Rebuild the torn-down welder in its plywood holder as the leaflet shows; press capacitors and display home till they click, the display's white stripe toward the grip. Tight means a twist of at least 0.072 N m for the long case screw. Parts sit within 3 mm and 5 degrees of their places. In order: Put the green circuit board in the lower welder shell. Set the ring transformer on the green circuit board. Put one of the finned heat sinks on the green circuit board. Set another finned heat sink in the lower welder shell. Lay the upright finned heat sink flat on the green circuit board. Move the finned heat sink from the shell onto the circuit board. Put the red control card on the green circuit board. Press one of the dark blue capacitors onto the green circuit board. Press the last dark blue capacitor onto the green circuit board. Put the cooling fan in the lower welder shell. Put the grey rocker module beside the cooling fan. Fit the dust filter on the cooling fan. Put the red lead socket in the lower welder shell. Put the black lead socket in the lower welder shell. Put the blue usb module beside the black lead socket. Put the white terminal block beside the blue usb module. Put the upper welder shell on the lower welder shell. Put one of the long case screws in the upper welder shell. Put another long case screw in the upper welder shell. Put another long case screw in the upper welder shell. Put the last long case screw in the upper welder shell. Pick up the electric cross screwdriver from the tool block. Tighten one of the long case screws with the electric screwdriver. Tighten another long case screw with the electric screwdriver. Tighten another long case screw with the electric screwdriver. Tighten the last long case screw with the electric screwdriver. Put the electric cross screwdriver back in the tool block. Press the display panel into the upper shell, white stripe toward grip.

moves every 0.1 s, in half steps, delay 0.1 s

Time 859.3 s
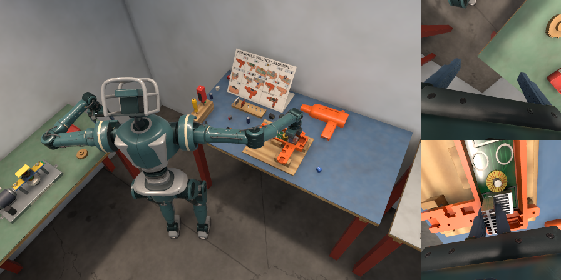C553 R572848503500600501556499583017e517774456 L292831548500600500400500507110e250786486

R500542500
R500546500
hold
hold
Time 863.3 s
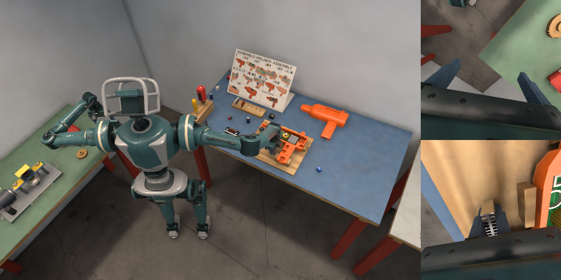C553 R544862493500600500555500584017e510767440 L292830548500600500400500507110e250786486

hold
R500502500500500500513
hold
hold
hold
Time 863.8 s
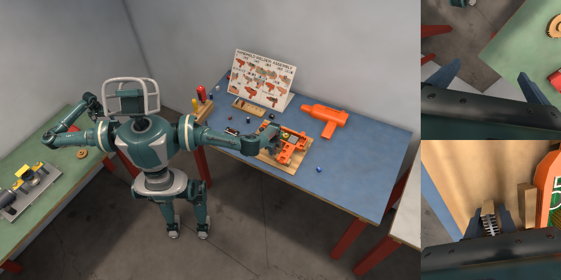C553 R544862494500600500555500584030e510767440 L292830548500600500400500507110e250786486

R500494500
R500482500
R500460500
R500436500e484490477
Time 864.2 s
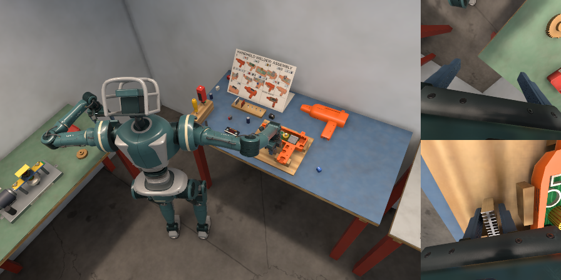C553 R544859493500600500555500584030e509766440 L292830548500600500400500507110e250786486

R506424506500502500492e487490481
R523424513e496494494
R545440521500502500500
R568468532500502500500
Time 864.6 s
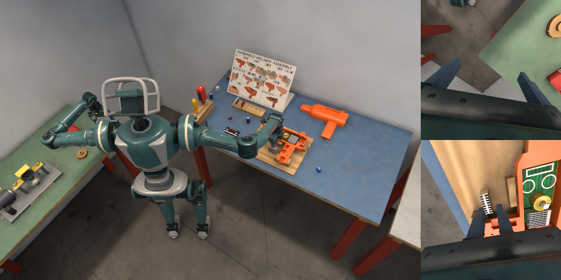C553 R547844495501600500556499583022e507764436 L292830548500600500400500507110e250786486

R585492539500504502500
R591510540500504502500
R585520539500504500500
R574524533
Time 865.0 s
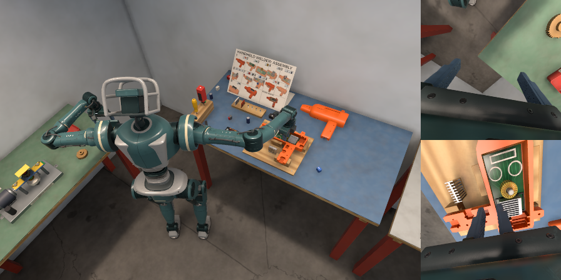C553 R563842502499600501558500582022e514769448 L292830548500600500400500507110e250786486

R554526523500502498500
R527528510
R508522501
R502512500
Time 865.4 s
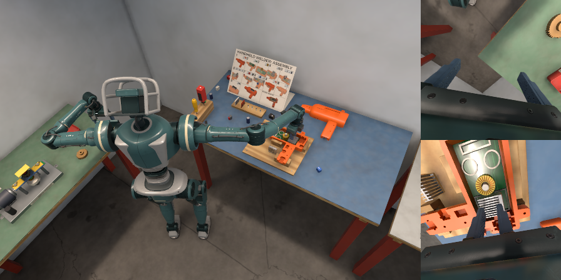C553 R574848507499600501559500581022e518775461 L292830548500600500400500507110e250786486

hold
hold
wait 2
R502504500500498500500
R504508498500496500500
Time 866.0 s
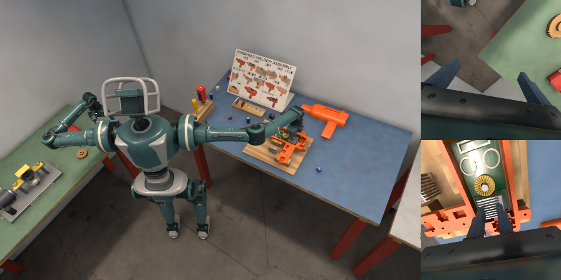C553 R574849507500600501559500581022e518775461 L292830548500600500400500507110e250786486

R504510498
R502510500
R500510502
R500508500
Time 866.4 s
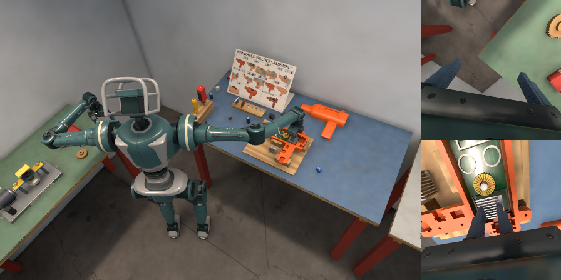C553 R575850507500600501557500582022e518776462 L292830548500600500400500507110e250786486

R500504500
hold
R500504502500498500500
R502504502
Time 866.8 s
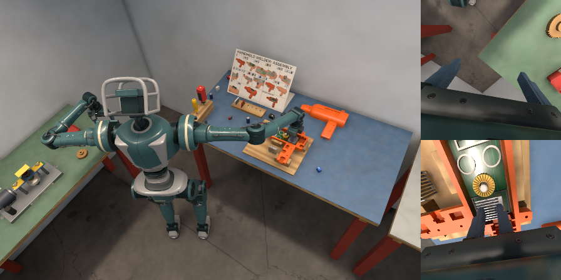C553 R575851507500600501557500582022e518776462 L292831548500600500400500507110e250786486

R502504504500496500500
hold
hold
R502502502
R502496502
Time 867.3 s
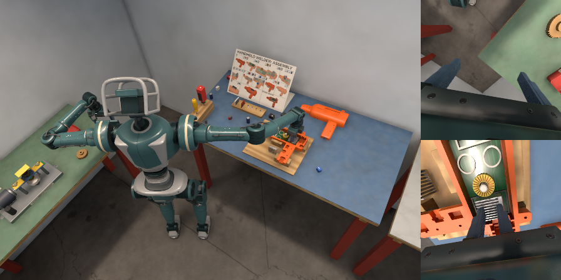C553 R575851507500600501556500583023e518776463 L292831548500600500400500507110e250786486

R500490502500498500531
R500488500
hold
hold
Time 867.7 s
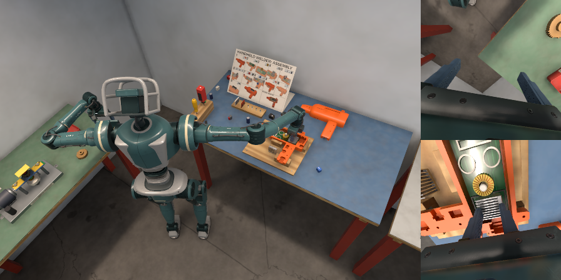C553 R575850508500600501555500584032e518776463 L292830548500600500400500507110e250786486

hold
hold
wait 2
R500504500
R500508500
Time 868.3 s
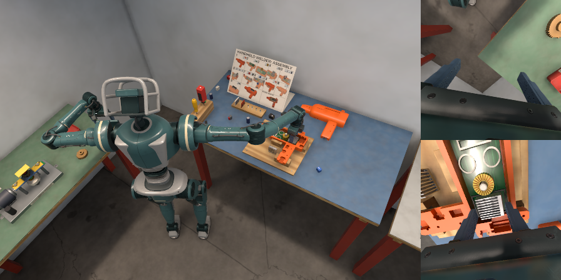C553 R575849508500600501555500584054e518776463 L292830548500600500400500507110e250786486

R500508498
R500508498
R500508498
R500508500
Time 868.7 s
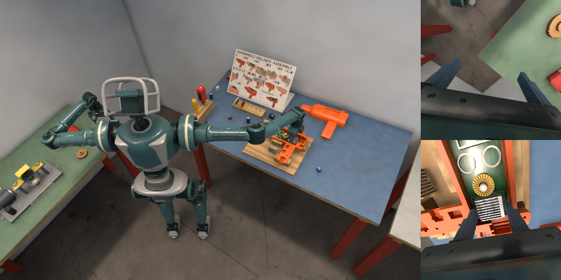C553 R575851507500600501555500584054e518776463 L292830548500600500400500507110e250786486

hold
hold
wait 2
R500508500
R500514500500502500460
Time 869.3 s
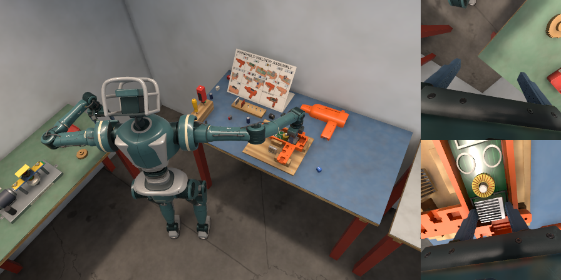C553 R575852507500600501555500584054e518776463 L292830548500600500400500507110e250786486

R500512500500502500460
R500504500500500500460
R500504500500500500490
R500504500500500500490
R500504500500500500490
hold
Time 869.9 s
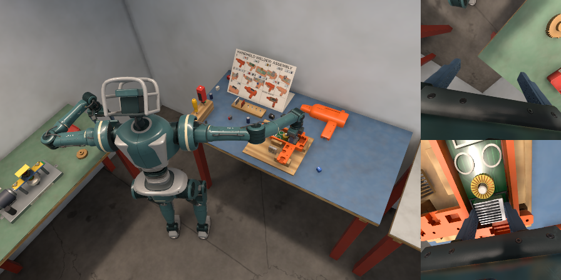C553 R575854507500600501556499583049e519776464 L292831548500600500400500507110e250786486

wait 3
R500490500
R498472500500502500500
R498442498500514500500
R492422499500530502500e494490476
R468426498500544502500e489486459
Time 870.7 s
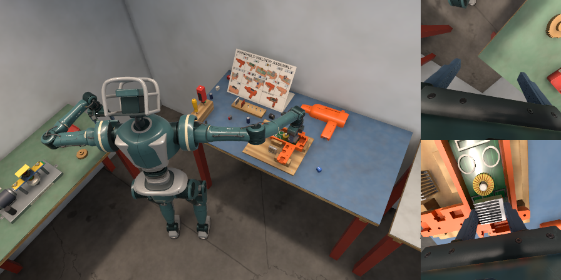C553 R575848507500600501559500581049e518775462 L292830548500600500400500507110e250786486

R442446498500554500500
R417472493500560500500
R401494494500562502500
R393510493500564502500
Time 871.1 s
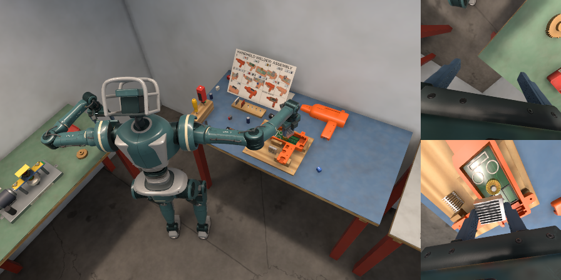C553 R564836506500600501585500553049e515770450 L292830548500600500400500507110e250786486

R393516493502564502500e473476450
R393518493502566502500e473480456
R397520495500564502500e478480467
R401532494500564502500e482482477
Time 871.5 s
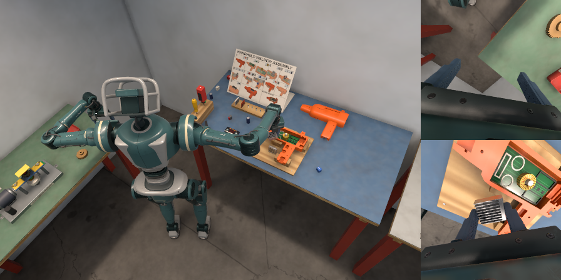C553 R541838505500600501600500508049e509764439 L292831548500600500400500507110e250786486

R414546496500562502500
R440564496500560502500
R472572498502552502500
R492562499502538502500
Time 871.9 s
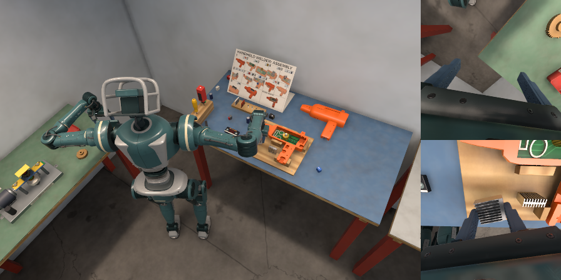C553 R523848504499600501593501463049e507761437 L292830548500600500400500507110e250786486

R498540500500526500500
R500518500
R500504500
R500500500500500500500
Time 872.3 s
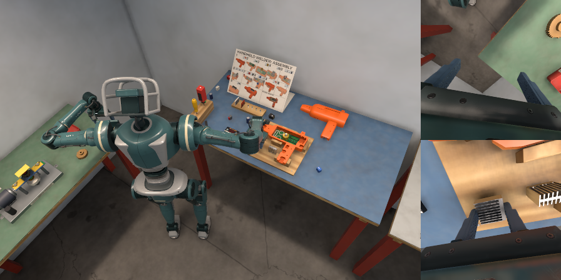C553 R522857504499600501583502445049e509763441 L292830548500600500400500507110e250786486

R500500500
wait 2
R500506500
R500512500
R500516500
